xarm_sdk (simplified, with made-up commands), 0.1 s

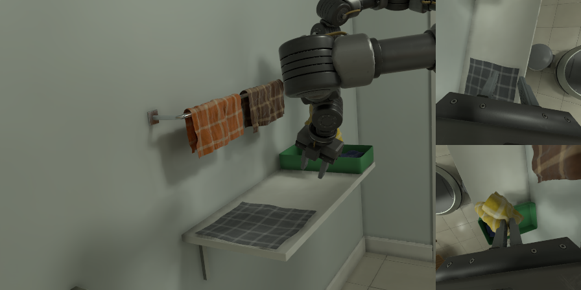R 646 -173 1101, 22 0 -98, 98 1 22, 7. L 531 156 960, 40 -37 -84, -90 0 -43, 42. Base. Camera 41 1253 1339, 57 -79 -23, -82 -56 -12
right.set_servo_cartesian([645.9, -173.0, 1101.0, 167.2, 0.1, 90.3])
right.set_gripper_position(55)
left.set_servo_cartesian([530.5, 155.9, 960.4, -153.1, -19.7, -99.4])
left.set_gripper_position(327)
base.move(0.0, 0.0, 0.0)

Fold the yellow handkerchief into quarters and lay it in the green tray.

right.set_servo_cartesian([645.5, -160.9, 1089.8, 167.7, -0.1, 90.3])
right.set_gripper_position(43)
left.set_servo_cartesian([530.7, 155.6, 960.2, -153.1, -19.7, -99.4])
